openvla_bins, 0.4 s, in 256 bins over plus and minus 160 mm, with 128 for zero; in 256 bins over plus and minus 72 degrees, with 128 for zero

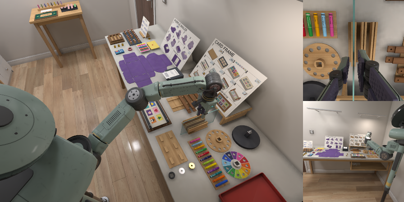R 285 73 903, 4 63 77, -37 -71 60, 15. Base. Camera 920, -4 -63 -77

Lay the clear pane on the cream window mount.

129 134 136 128 128 128 31 128 128 128
